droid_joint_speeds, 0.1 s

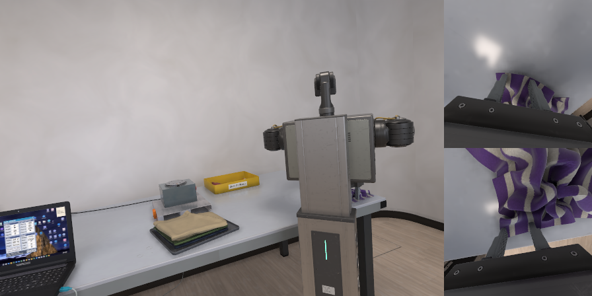R joints 90 5 -115 118 -68 -12 150, 370 -67 18, 0 0 -100, 78 -63 0, 45. L joints 93 5 -117 98 -63 -1 71, 469 56 18, 0 0 -100, 93 -36 0, 45. Torso joints 702. Base. Camera -1184 -181 545, 85 51 -12, 50 -86 -11

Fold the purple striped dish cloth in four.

[-0.03, 0.01, -0.01, -0.02, 0.01, -0.02, -0.03, 0.59, -0.02, -0.02, -0.01, -0.04, 0.01, -0.01, -0.02, 0.59, -0.001, 0.000, 0.000, 0.00]
